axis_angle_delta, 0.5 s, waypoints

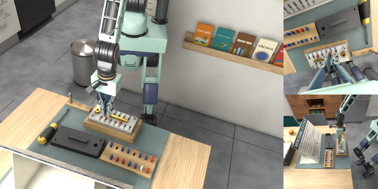R 454 -83 109, 1 0 -100, -34 -94 0, 6. Base. Camera 1155 -16 864, -73 6 -68, 0 100 9

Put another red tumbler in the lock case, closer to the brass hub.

position: -0.2 -0.3 -0.1; rotation: -0.51 0.86 0.00 0.7; gripper: 0.4
